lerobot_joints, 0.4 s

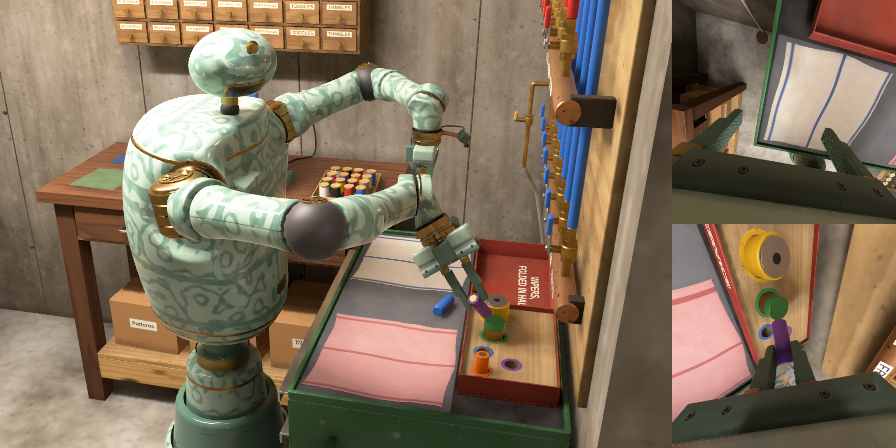R joints 106 32 -103 106 91 -108 18, 566 -179 123, 58 -28 -77, 81 14 56, 21. L joints 114 57 -99 115 -115 111 -159, 423 261 140, 0 0 -100, 0 -100 0, 110. Torso joints 361. Base. Camera 587 -1311 771, -21 89 -41, 97 23 -1
{"right_j1.pos": 106.2, "right_j2.pos": 32.1, "right_j3.pos": -102.6, "right_j4.pos": 106.3, "right_j5.pos": 91.3, "right_j6.pos": -107.6, "right_j7.pos": 17.9, "right_grip.pos": 19, "left_j1.pos": 113.9, "left_j2.pos": 57.0, "left_j3.pos": -99.3, "left_j4.pos": 115.2, "left_j5.pos": -115.1, "left_j6.pos": 111.2, "left_j7.pos": -158.6, "left_grip.pos": 100, "t1.pos": 361.4, "forward.pos": 0.0, "left.pos": 0.0, "turn_left.pos": 0.0}

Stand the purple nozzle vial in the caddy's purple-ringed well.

{"right_j1.pos": 105.7, "right_j2.pos": 30.1, "right_j3.pos": -103.3, "right_j4.pos": 98.4, "right_j5.pos": 90.9, "right_j6.pos": -108.9, "right_j7.pos": -2.3, "right_grip.pos": 17, "left_j1.pos": 113.9, "left_j2.pos": 57.0, "left_j3.pos": -99.3, "left_j4.pos": 115.2, "left_j5.pos": -115.1, "left_j6.pos": 111.2, "left_j7.pos": -158.6, "left_grip.pos": 100, "t1.pos": 361.4, "forward.pos": 0.0, "left.pos": 0.1, "turn_left.pos": 0.0}
